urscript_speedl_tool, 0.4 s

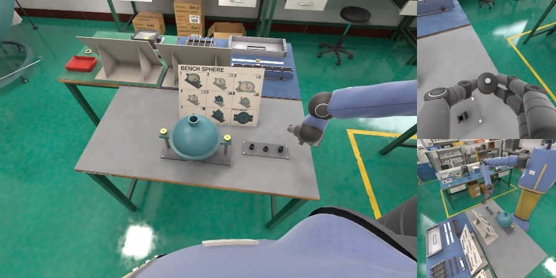R 437 764 546, 34 80 50, 82 1 -57, 33, tips 0 -28 176, 15 28 178, -15 26 178. Head -13 55. Camera 871, 0 82 57, 100 1 0

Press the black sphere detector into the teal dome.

speedl(in_tool([0.110, -0.088, -0.191, 0.13, -0.02, -0.16]), a=5)
rq_move(225)
set_thumb([0.000, 0.000, 0.000])
set_index([0.000, 0.000, 0.000])
set_middle([0.000, 0.000, 0.000])
set_head([0.00, 0.00])
